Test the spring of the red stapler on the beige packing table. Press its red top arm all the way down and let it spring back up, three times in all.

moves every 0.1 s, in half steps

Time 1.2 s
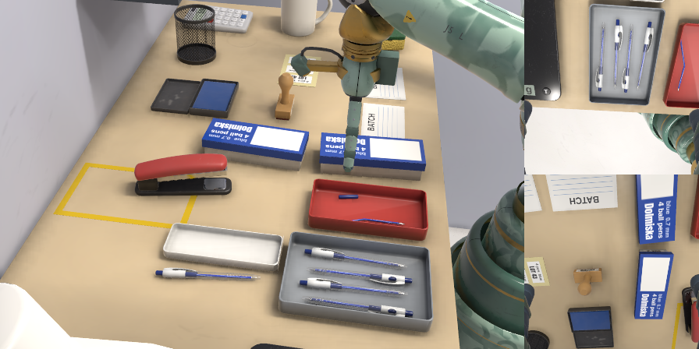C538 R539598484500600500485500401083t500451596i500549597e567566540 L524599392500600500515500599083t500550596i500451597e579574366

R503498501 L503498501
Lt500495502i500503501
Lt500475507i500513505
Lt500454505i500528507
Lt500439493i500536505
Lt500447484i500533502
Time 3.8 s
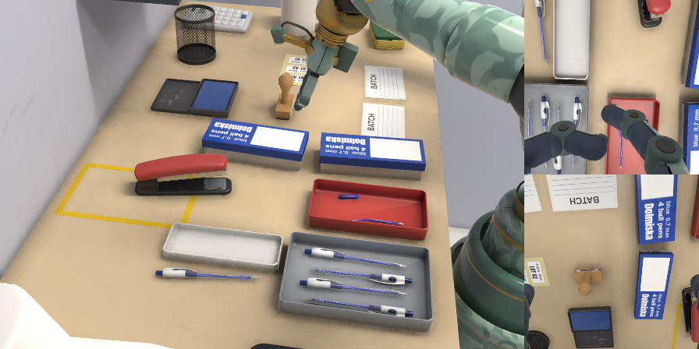C538 R539598484500600500485500401083t500450596i500549597e567566539 L511611428467594506518500598000t500500597i500493572e566571375

L467548589506502528500e451488552
L458554578506500528500
L448558566505500526500
R503500501 L449554547503502523500e452536541
L459540525501502517500e467540523
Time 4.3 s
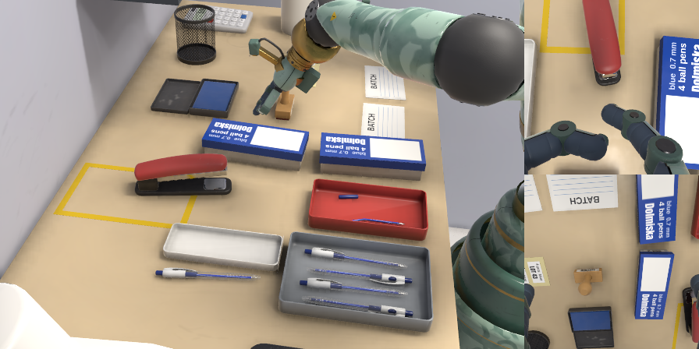C538 R539598484500600500485500401083t500450596i500549597e567566539 L498626446446584510519500598000t500500597i500493572e553573388

L476522510502500510500e480524515
L493506503
L500498500501500502500
L502498499
hold
L489506500
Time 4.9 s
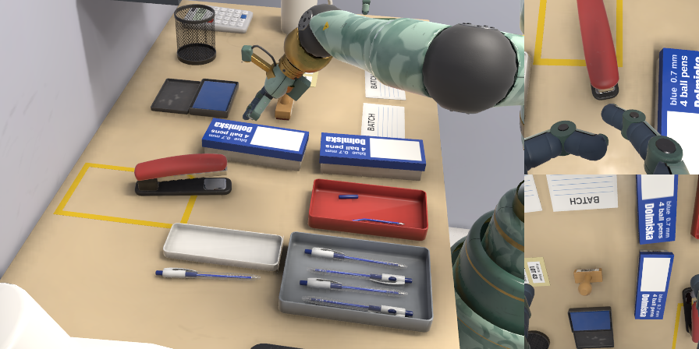C538 R539598484500600500485500401083t500451596i500549597e567566540 L496628447444582511519500598000t500500597i500493572e551576389

L469516503
L457530506
L452542506
L460546504
L476546504
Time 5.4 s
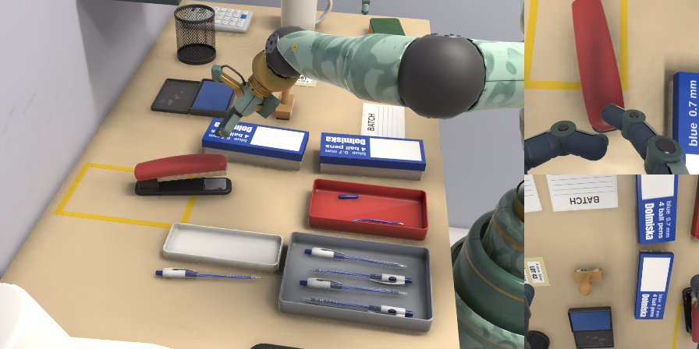C538 R539598484500600500485500401083t500451596i500549597e567566540 L485637448444582511519500598000t500500597i500493572e546582395

L492546501e487538510
L503546501
L506542499
L506536499e496534502
L506532499e496536502
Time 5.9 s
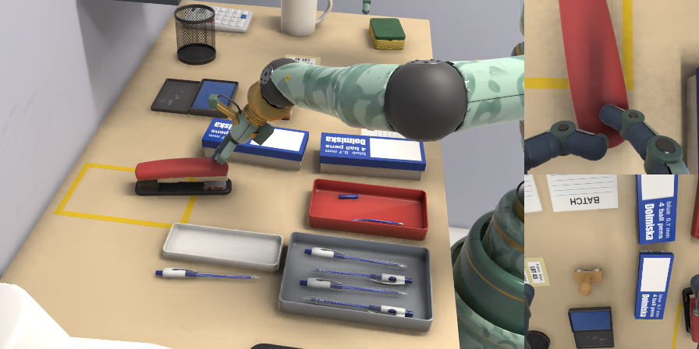C538 R540598484500600500485500401083t500451596i500549597e567566539 L484649448443582511519500598000t500499596i500493572e544591396

L504526498t500502501
L503520497
Lt500503502
Lt500504503
hold
Lt500505504
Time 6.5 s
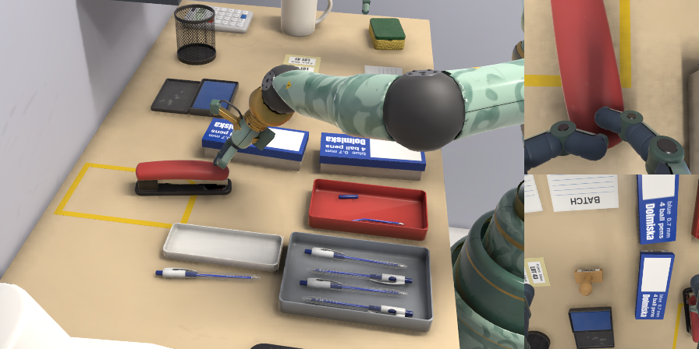C538 R539598485500600500485500401083t500450596i500549597e567566540 L484651449443581512520500598000t500497593i500493572e544593396

L501504493t500505505
L499486492t500506505
L497466493t500506505
L497458497t500506504
L499464498t500506504
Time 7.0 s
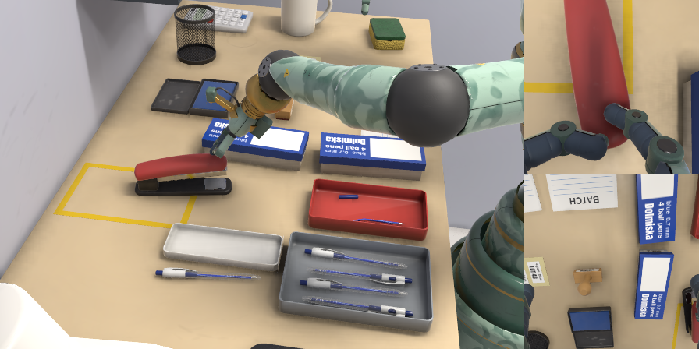C538 R539598484500600500485500401083t500450596i500549597e567566539 L483644448444582511519500598000t500503598i500493572e545591395

L502476499t500502501
L504498500t500497499
L505524502t500496498e495508509
L507540501t500497498e492516512
L507544501e496522506
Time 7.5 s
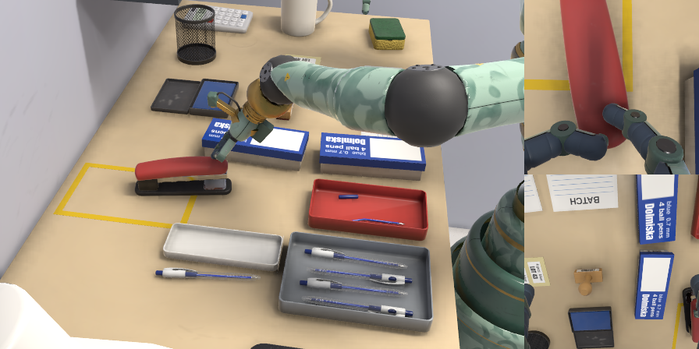C538 R539598484500600500485500401083t500450596i500549597e567566540 L484648448444582511519500598000t500500597i500493572e544591396

L505538498e496520506
L503528497
L502522495t500500501
hold
L502508490
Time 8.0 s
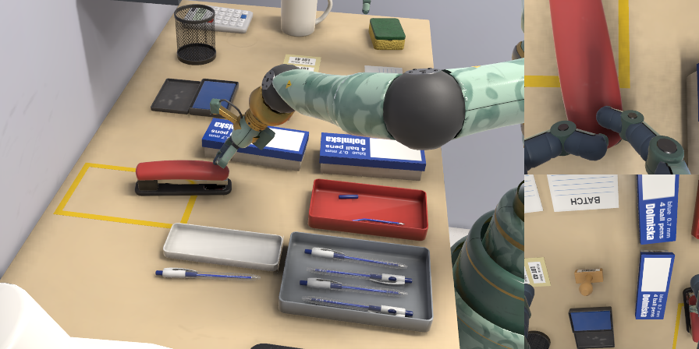C538 R540598485500600500485500401083t500450596i500549597e567567539 L484650449443581512520500598000t500497594i500493572e544593396

L500488491
L497468493t500502503
L496456495t500502502
L498464496t500502502
L502478499t500501501
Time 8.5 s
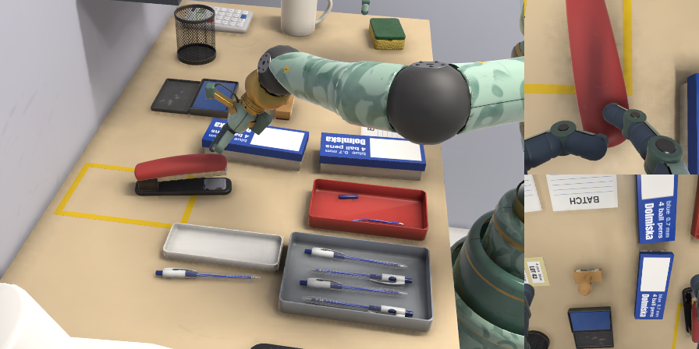C538 R539598484500600500485500401083t500450596i500549597e567567539 L483643448444582511519500598000t500501598i500493572e545590395

L504500500t500500499
L504524500t500499499
L506540499e492516512
L507544501
L506538499
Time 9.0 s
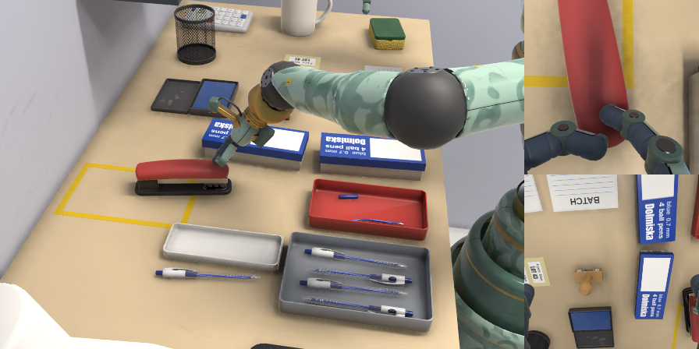C538 R540598484500600500485500401083t500450596i500549597e567566540 L484650448443582511519500598000t500499595i500493572e544592396

L504528498
L502522495
hold
L501506493
L499488492
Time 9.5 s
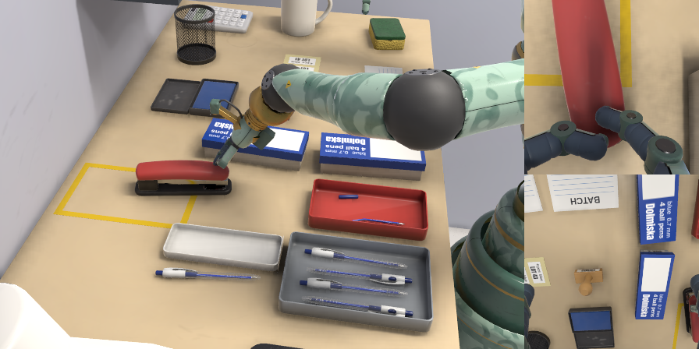C538 R539598485500600500485500401083t500450596i500549597e567567539 L484650449443582511519500598000t500497594i500493572e544593396

L497466493t500505504
L496450495t500505504
L501442497t500505503e504468498
L510432498t500501501
L524424496t500498499
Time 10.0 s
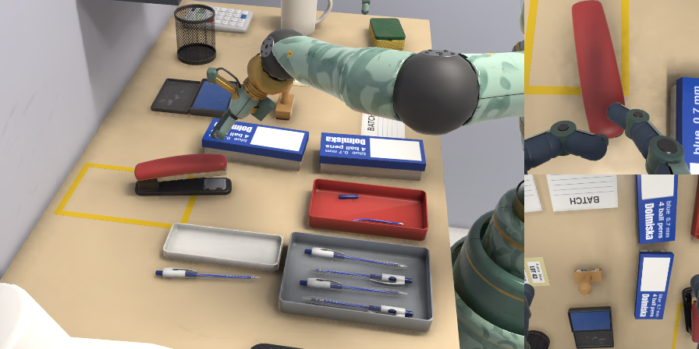C538 R539598484500600500485500401083t500450596i500549597e567566540 L484635447444582511519500598000t500502598i500493572e546586394

L537416495
L549414492
L557416490t500499499e530462469
L554432489e527466477
L542452492
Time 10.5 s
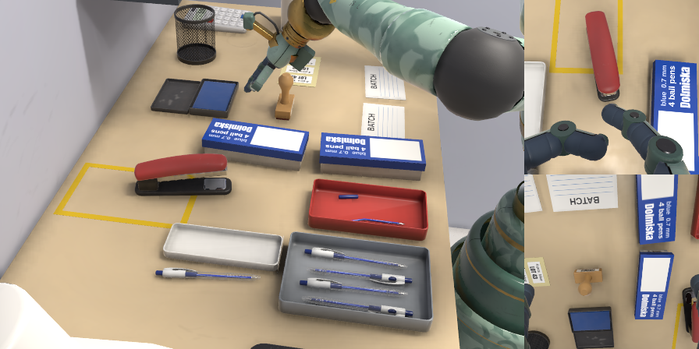C538 R539598484500600500485500401083t500450596i500549597e567567540 L497614445444582511519500598000t500500597i500493572e553576386

L525472498
L511488500
hold
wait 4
L503498503
hold
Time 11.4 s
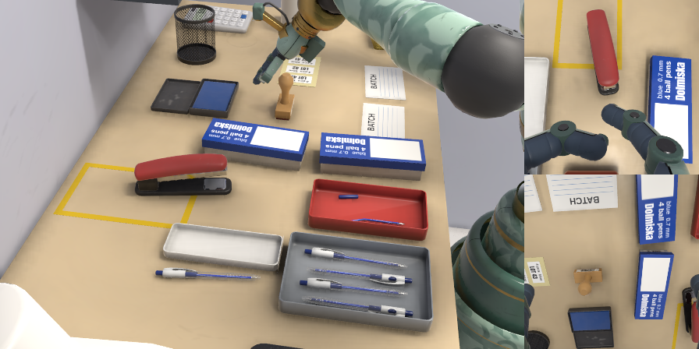C538 R539598484500600500485500401083t500450596i500549597e567567539 L499612445444582511519500598000t500500596i500493572e555575385

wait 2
Lt500503501i500499503
Lt500516504i500492515
Lt500534504i500476525
Lt500539501i500464522
Lt500534496i500468511
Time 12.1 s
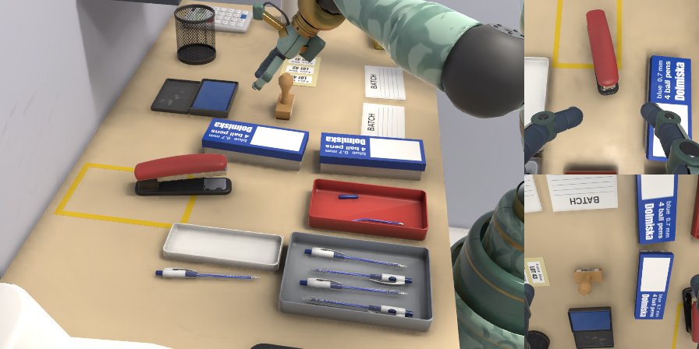C538 R539598484500600500485500401083t500450596i500549597e567567540 L499612445444582511519500598046t500530601i500473596e555575385

Lt500520495i500479501
Li500490498
Li500495499
hold
hold
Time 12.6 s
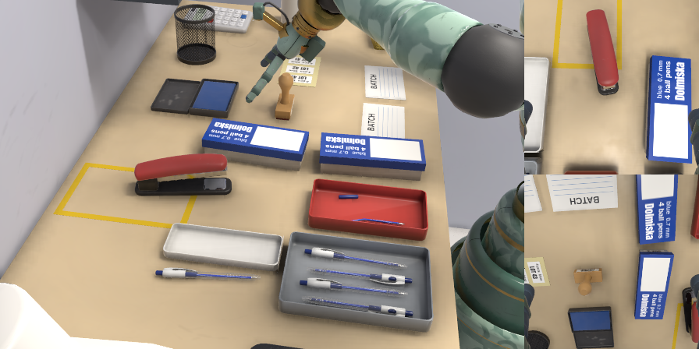C538 R539598484500600500485500401083t500450596i500549597e567567540 L499612445444582511519500598083t500549596i500451597e555575385

hold
hold
hold
hold
hold
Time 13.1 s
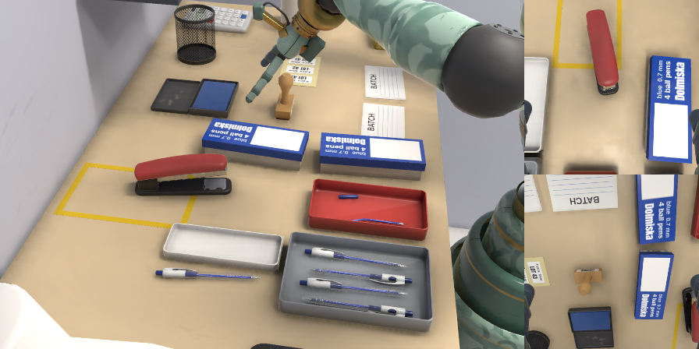C538 R539598484500600500485500401083t500450596i500549597e567567540 L499612445444582511519500598083t500550596i500450597e555575385

done
